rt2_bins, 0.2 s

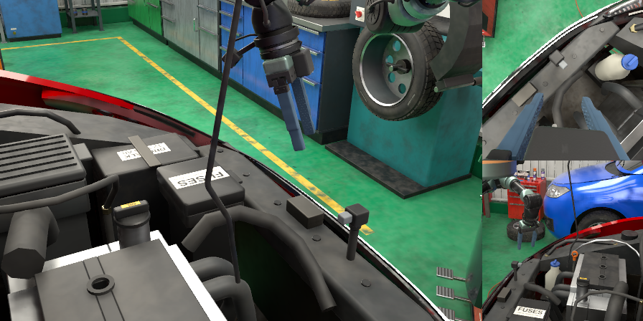R 353 -115 242, 2 32 -95, 100 -7 0, 56. Camera 1077 -3 570, -85 -26 -46, -29 96 1

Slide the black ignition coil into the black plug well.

0 124 155 114 140 127 178 76
